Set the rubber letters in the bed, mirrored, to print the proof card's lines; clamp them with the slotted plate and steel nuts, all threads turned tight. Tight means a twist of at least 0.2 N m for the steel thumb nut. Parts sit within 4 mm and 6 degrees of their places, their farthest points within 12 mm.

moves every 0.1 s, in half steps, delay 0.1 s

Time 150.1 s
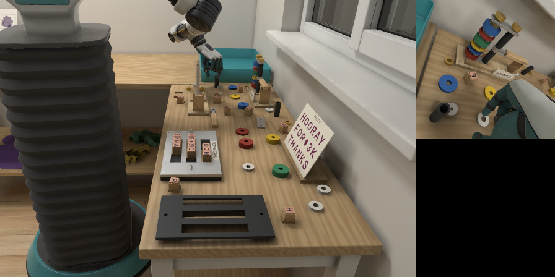C528 R508601591500600500590500457016t515525624i515569626m506543574r490541566l479539559e496529525

R590498499501560498500
R601500498501566498500
R593500496500562500500
R576500495500554500500
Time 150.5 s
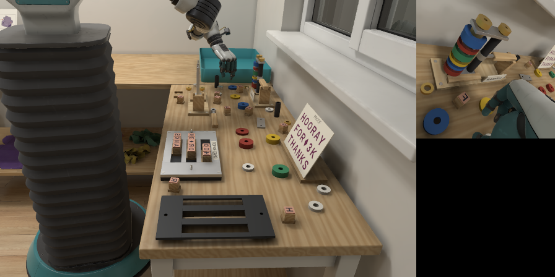C528 R526601591500600500567500426016t515525624i515569626m506543574r490541566l479539559e495529533

R549504496498536499500
R524510497499520498500
R507506498
R499500498
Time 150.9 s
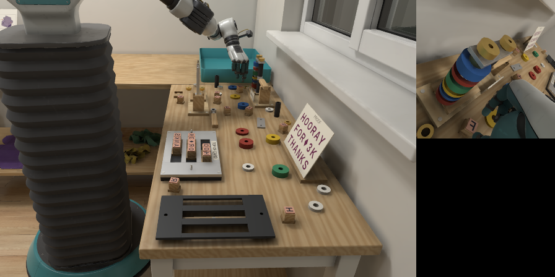C528 R538603590499600500543500410016t515525624i515569626m506543574r490541566l479539559e489535543

hold
hold
R498496499500500500500
hold
